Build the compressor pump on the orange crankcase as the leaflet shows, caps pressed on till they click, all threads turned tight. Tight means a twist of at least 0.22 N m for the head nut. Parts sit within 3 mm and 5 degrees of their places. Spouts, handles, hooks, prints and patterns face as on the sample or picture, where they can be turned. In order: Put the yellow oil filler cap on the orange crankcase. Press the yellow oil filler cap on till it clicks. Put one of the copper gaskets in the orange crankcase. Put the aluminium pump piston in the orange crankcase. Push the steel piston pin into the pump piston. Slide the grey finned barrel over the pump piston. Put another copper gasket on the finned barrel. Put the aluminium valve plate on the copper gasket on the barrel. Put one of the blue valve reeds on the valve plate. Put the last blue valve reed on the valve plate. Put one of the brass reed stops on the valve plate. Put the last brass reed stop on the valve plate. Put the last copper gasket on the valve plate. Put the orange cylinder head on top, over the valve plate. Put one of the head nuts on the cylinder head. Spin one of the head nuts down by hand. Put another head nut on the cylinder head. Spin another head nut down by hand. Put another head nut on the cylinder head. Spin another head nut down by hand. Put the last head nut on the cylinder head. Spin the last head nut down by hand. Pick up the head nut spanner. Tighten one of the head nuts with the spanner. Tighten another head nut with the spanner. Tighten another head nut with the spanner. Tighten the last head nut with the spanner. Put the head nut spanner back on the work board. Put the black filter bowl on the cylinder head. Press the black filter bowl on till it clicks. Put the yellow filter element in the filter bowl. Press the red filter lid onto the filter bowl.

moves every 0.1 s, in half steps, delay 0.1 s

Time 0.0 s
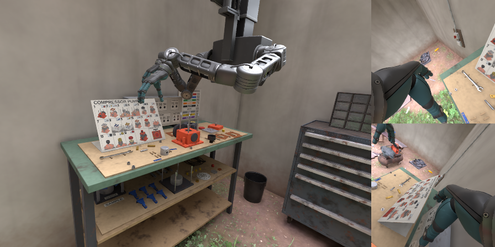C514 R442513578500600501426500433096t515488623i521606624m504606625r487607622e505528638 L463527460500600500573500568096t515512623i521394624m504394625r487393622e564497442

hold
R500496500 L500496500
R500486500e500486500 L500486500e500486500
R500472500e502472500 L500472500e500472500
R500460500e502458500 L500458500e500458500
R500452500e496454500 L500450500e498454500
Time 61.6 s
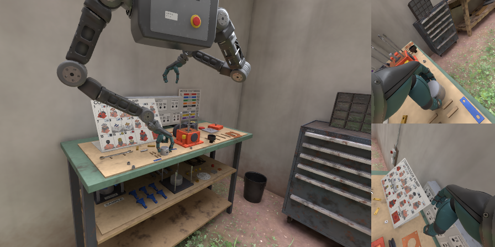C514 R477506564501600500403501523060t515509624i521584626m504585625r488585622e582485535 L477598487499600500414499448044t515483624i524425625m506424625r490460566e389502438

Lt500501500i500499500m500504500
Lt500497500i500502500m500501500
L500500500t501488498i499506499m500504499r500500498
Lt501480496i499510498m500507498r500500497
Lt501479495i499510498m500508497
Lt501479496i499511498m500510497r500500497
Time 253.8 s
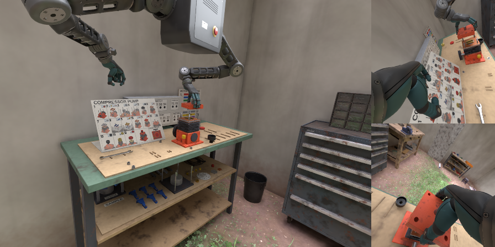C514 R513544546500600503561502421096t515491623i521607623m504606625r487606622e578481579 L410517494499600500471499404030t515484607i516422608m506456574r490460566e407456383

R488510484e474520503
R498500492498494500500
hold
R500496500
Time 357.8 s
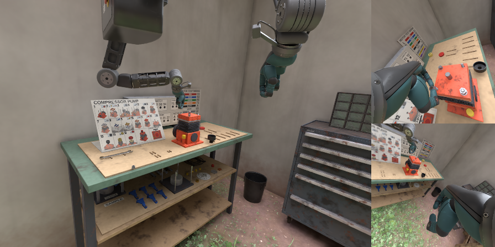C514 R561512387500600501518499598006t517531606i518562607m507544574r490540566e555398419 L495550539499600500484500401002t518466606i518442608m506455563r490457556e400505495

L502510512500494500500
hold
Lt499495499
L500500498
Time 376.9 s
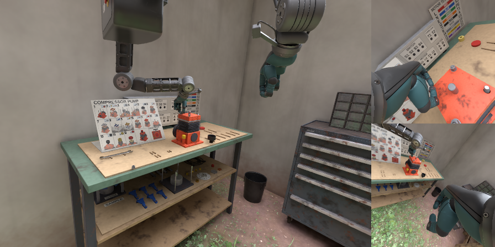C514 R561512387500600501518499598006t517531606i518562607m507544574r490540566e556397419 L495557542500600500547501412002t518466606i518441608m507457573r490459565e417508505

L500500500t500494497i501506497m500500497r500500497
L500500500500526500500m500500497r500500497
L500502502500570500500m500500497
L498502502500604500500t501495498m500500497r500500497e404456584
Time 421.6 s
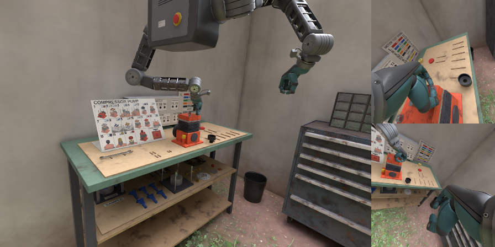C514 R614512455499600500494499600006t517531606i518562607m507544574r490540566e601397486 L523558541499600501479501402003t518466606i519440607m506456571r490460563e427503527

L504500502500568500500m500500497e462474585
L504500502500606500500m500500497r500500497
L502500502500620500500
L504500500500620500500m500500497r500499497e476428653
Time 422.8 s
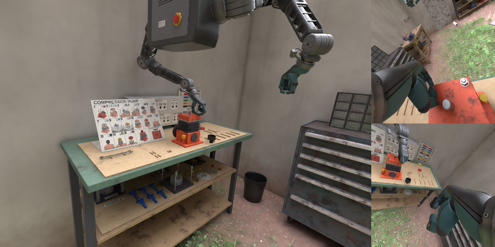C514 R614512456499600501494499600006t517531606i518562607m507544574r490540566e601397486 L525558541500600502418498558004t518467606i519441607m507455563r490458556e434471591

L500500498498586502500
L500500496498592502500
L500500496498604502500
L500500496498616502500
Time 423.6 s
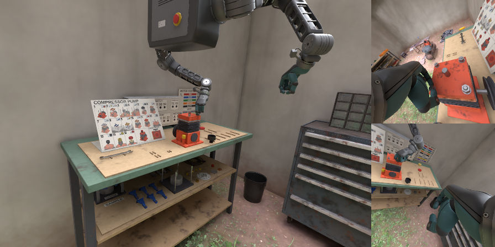C514 R614512456499600500494500600006t517531606i518562607m507544574r490540566e601398486 L525558540500600501548499588004t518467607i519441607m507455563r490458556e471473594

L498500498500620502500e603496475
L498500498500620502500
L498500498502620502500
L498500500500620502500t499493496r499499499e579484474
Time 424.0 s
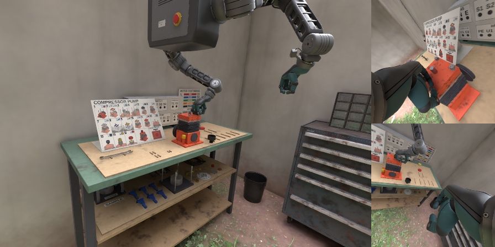C514 R614512456499600500494500600006t517531606i518562607m507544574r490540566e601397486 L525557540500600500597500523004t519467607i519441607m507455563r490458556e489471589

L498500500500620502500
L496500500500606502500
L496500500500580500500
L496500500500548500500
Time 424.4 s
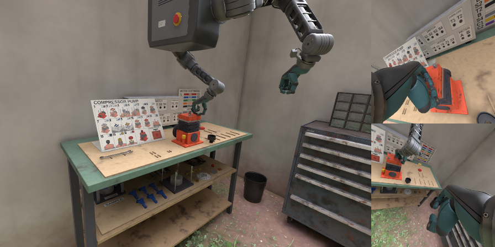C514 R614512455499600500494500600006t517531606i518562607m507544574r490540566e601397486 L525557540499600501589501455004t518467607i519441607m507455563r489457555e499468586

L498500500502522500500
hold
hold
Lt499494497i500503499
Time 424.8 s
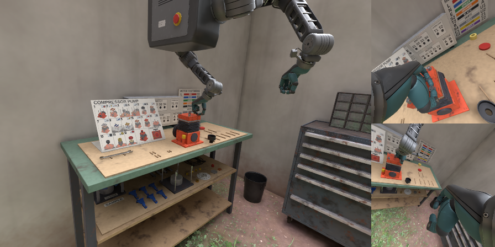C514 R614512455499600500494500600006t517531606i518562607m507544574r490540566e601397486 L525557540499600501577502437004t518467607i519441607m507455563r489457555e502467585

Lt500498499i500501500
Lt500501500i500499500
Lt500502500i500498500
L498500500500500498500
hold
L500500500500494498500
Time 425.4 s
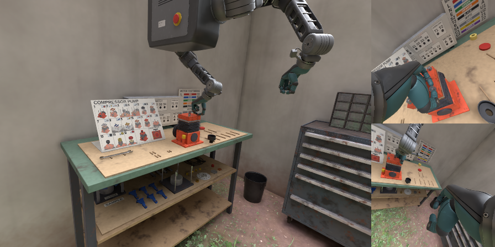C514 R614512455499600500494499600006t517531606i518562607m507544574r490540566e601397486 L525557540499600501577501436007t518469607i518439607m507455563r489457555e502467585

L500500498500460498500
L500500498500418498500
L500500500500392500500
L502500500502388500500i500499500m500501503r500501503e441518520
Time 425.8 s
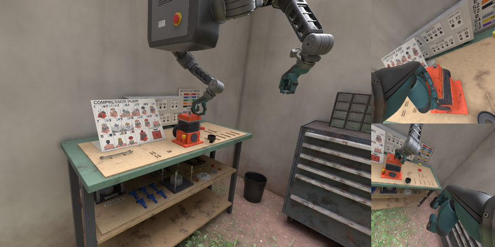C514 R614512455499600501494499600006t517531606i518562607m507544574r490540566e601397486 L525557540500600501595500469007t518469607i518439607m507455563r489457555e498469586

L502500498502388500500m500501506r501502506
L502500498502388498500t500499500
L500502500500388498500m500500504r500501504
L500500500500388498500e409502524
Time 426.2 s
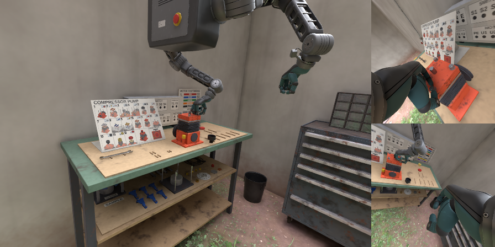C514 R614512455499600501494499600006t517531606i518562607m507544574r490540566e601397486 L525557540499600502588500547007t518469607i518438607m507456568r490459561e485473591

L502500500500388498500m500500502
L502500500500388498500
L500502500500386498500
L500500500500386498500e396486507
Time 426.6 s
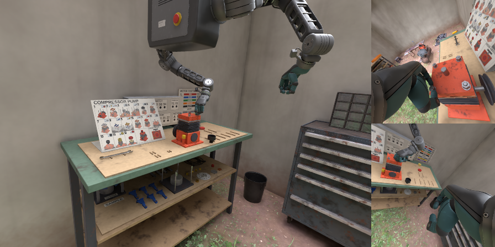C514 R614512455499600501494499600006t517531606i518562607m507544574r490540566e601397486 L525558540499600501529499596006t518469607i518438607m507456571r490459562e465473595

L500500500502390498500
L500500500502394498500m500500501r500500501
L500500498500400498500m500500502r500501503
L500500498500410498500m500500503e419508472
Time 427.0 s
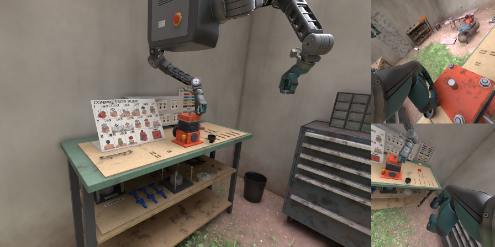C514 R614512455499600501494499600006t517531606i518562607m507544574r490540566e601397486 L525558541498600502446498584006t518468607i518438607m507456572r490459563e442470594

L500500498500416496500
L498500498500416498500
L500500500502416498500r500500501
L502500498502414500500
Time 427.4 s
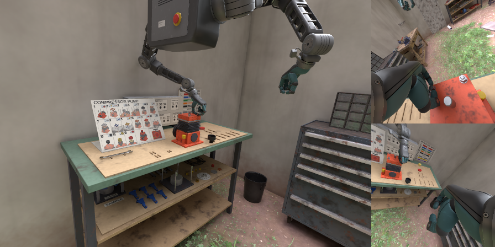C514 R614512456499600501494499600006t517531606i518562607m507544574r490540566e601397486 L525558541499600501408499540006t518468607i518438608m507456574r490460565e428475585

L500500498502406498500
L500500500502398498500
L500500500502390498500
L502498500502388500500
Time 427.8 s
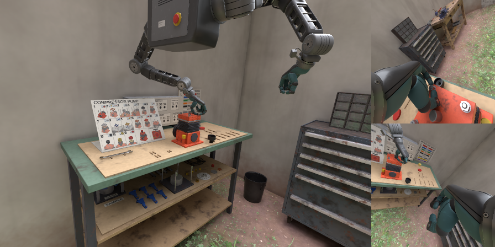C514 R614512455499600500494499600006t517531606i518562607m507544574r490540566e601397486 L524558541499600500402499481006t518468607i518438608m507456574r490460566e420483572

L500498498504386500500
L500500500504384500500e530570347
L500500498502384500500
L500498498502398500500
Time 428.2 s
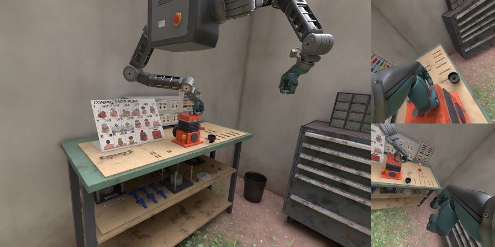C514 R614512455499600500494500600006t517531606i518562607m507544574r490540566e601398486 L524558542500600500454500411006t518469607i518438608m507456574r490460566e422500535

L500498496502440500500t499500499
L502498498502478502500
hold
hold
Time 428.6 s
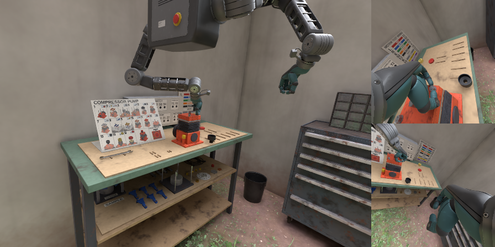C514 R614512456499600501494499600006t517531606i518562607m507544574r490540566e601397486 L523558541499600501479501402007t517469606i518438608m507456574r490460566e427503525

Lt500499500
Lt501498500i500502500
Lt500495500i500505500
Lt500499500i499500500
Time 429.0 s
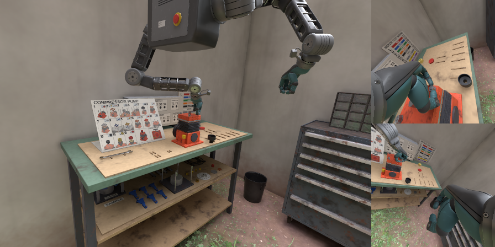C514 R614512455499600500494499600006t517531606i518562607m507544574r490540566e601397486 L523558541499600501479501402004t517468606i518440608m507456574r490460566e427504525

L500500500t500498499i500501499m500500499r500500499
Lt501495497i501503497m500500497r501500497
Lt501494497i501504497
Lt501494497i501505498m500500497r500500497
Lm500500497r500500497
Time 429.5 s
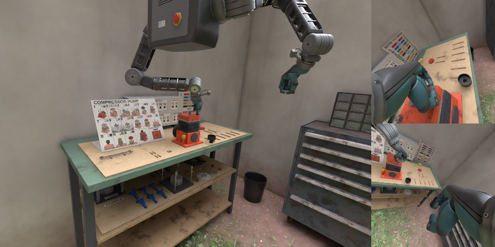C514 R614512455499600500494499600006t517531606i518562607m507544574r490540566e601398486 L523558541499600501479501402003t518467606i518440607m507456571r490460563e427504525

Lt500497499i500503499m500500497r500500497
L500500502500532500500t500496499m500500497r500500497
L502500502500578500500m500500497r500499497e451470601
L500500502500610500500i501504498m500500497
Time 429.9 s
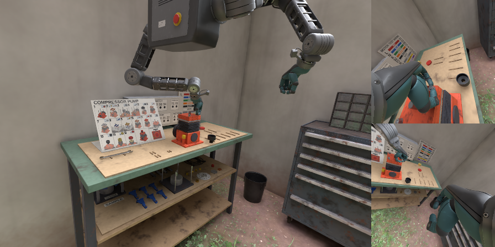C514 R614512455499600500494500600006t517531606i518562607m507544574r490540566e601397486 L524558541499600501465501406003t518466606i518440607m507456567r490460559e426503527

L500500502500618500500t500495498i501505498m500500497r500499498
L500500502498620500500r500499498e478426659
L500500500498620500500t500495498m500499498
L500500500498614500500t500494498i501505498r500499499
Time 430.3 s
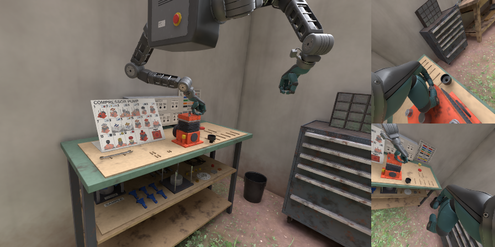C514 R614512455499600501494499600006t517531606i518562607m507544574r490540566e601398486 L524558541499600502408500462002t519466606i519441607m507456564r490458557e418492556

L500502500498606500500t499494498r500499499
L502500500498600502500
L502500500498592502500
L502500502498588500500
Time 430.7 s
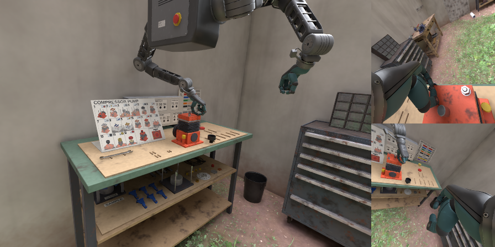C514 R614512456499600501494499600006t517531606i518562607m507544574r490540566e601398486 L525558541499600502409498540002t518465606i519441607m507455563r490457556e428476585

L502500502496586500500
L502500500498586500500
L502500500498586500500
L502500498498596502500
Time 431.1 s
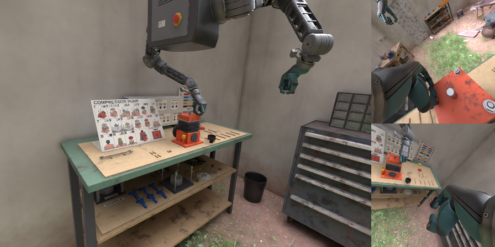C514 R614512455499600500494499600006t517531606i518562607m507544574r490540566e601398486 L525558541500600502447498585002t518465606i519441607m507455563r490457556e441470594

L502500498498608502500
L502500496498618500500
L502500496498620500500
L502500496498622502500e616508491
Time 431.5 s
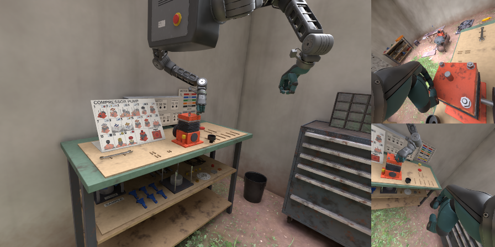C514 R614512456499600500494499600006t517531606i518562607m507544574r490540566e601398486 L525558540500600501522498598002t518465606i519441607m507455563r490457556e460473595

L500500496500622502500
L500500496500622502500
L500500496500620502500
L498500496500618504500e597490475
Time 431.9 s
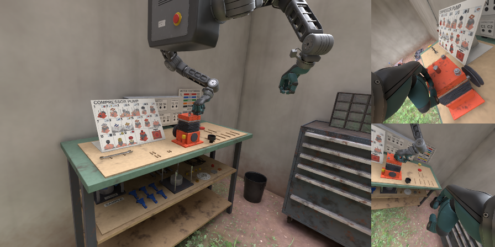C514 R614512456499600500494500600006t517531606i518562607m507544574r490540566e601397486 L525558540500600501582499558002t518465606i519441607m507455563r490457556e476474593

L498500496500618504500
L498500498500618502500
L496500498498614502500
L496500498498584502500
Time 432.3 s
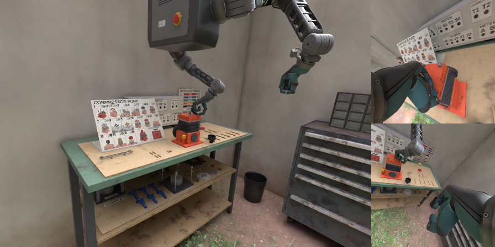C514 R614512455499600500494500600006t517531606i518562607m507544574r490540566e601397486 L525558540500600501596500471002t518466607i519442607m507455563r490457556e495470587

L496500498500540500500
hold
L496502498500502500500
hold
